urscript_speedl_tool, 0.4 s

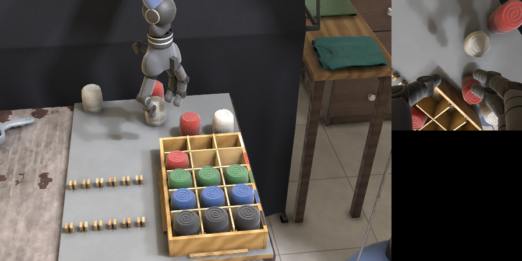R -90 841 1195, -1 100 0, 63 1 78, 56, tips 0 -40 177, 15 39 178, -15 38 178. Camera 972, 0 61 79, 100 1 0

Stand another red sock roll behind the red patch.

speedl(in_tool([0.181, 0.142, 0.013, -0.01, 0.00, -0.01]), a=5)
rq_move(161)
set_thumb([0.000, 0.000, 0.000])
set_index([0.000, 0.000, 0.000])
set_middle([0.000, 0.000, 0.000])
